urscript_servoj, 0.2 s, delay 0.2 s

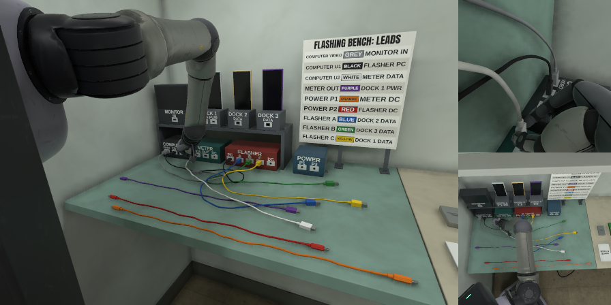R joints 106 32 14 84 137 -24 120, 613 -255 34, 55 -37 -75, 56 83 0, 4, tips 14 27 104, 14 49 105, 6 38 54, -8 35 49. Torso joints 810. Base. Camera -330 -268 362, 94 -13 -33, -16 -99 -5
servoj([1.8425, 0.5593, 0.2477, 1.4617, 2.3848, -0.4137, 2.0976])
rq_move(244)
set_thumb([0.014, 0.027, 0.104])
set_index([0.014, 0.049, 0.105])
set_middle([0.006, 0.038, 0.054])
set_ring([-0.008, 0.035, 0.049])
set_torso([0.810])
set_base([0.000, 0.000, 0.0000])

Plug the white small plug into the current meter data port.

servoj([1.8370, 0.5637, 0.2538, 1.4524, 2.3742, -0.4088, 2.1038])
rq_move(255)
set_thumb([0.015, 0.033, 0.103])
set_index([0.014, 0.044, 0.104])
set_base([0.000, 0.000, 0.0002])
